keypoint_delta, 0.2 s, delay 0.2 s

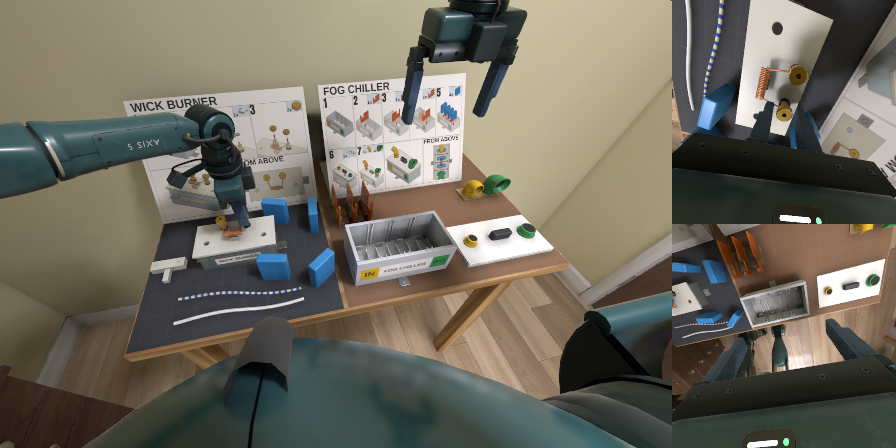R 166 180 395, 0 100 -1, 98 0 21, 110. L -209 424 411, 0 100 0, -29 0 96, 29. Base. Camera 526, 0 74 67, 100 0 0

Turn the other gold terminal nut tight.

R500500500 L501500500467500472529500528
